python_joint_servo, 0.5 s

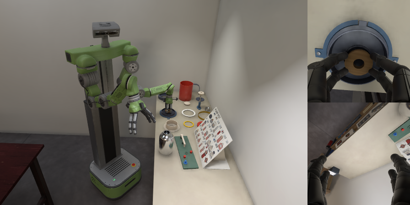R joints 3 22 80 36 118 150 25, 637 -226 433, 41 -2 -91, 0 100 -2, 126, tips 18 -74 147, 18 74 147, -18 74 147, -18 -74 147. L joints 63 -26 66 57 140 120 -147, 255 523 39, 2 -2 -100, 72 -69 2, 43, tips 19 30 146, 18 -29 146, -18 -30 146, -18 30 146. Torso joints 721. Base. Camera 1262 -855 1086, -57 65 -49, 74 67 2
right.servo_j([0.053, 0.387, 1.395, 0.623, 2.068, 2.616, 0.443])
right.gripper.move(0.126)
right.move_thumb(0.018, -0.074, 0.147)
right.move_index(0.018, 0.074, 0.147)
right.move_middle(-0.018, 0.074, 0.147)
right.move_ring(-0.018, -0.074, 0.147)
left.servo_j([1.097, -0.453, 1.156, 0.988, 2.451, 2.095, -2.571])
left.gripper.move(0.043)
left.move_thumb(0.019, 0.030, 0.146)
left.move_index(0.018, -0.029, 0.146)
left.move_middle(-0.018, -0.030, 0.146)
left.move_ring(-0.018, 0.030, 0.146)
torso.move(0.721)
base.move(0.000, 0.000, 0.000)

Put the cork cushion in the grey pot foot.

left.servo_j([1.096, -0.446, 1.122, 0.992, 2.473, 2.050, -2.547])
left.gripper.move(0.028)
left.move_thumb(0.019, 0.022, 0.145)
left.move_index(0.018, -0.017, 0.143)
left.move_middle(-0.018, -0.018, 0.143)
left.move_ring(-0.018, 0.017, 0.144)
